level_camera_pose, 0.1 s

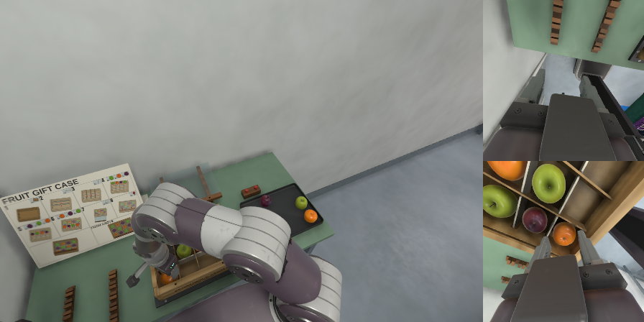R -254 806 249, -1 100 0, 90 1 -43, 55. L -492 716 34, 0 100 0, 92 0 40, 70. Base. Camera 884, 0 72 69, 100 0 0
R437701312499600500590501457055 L377679259500600500592500540070 B500500500

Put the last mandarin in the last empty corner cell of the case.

R444694315500600500593500463055 L377679259500600499592500540070
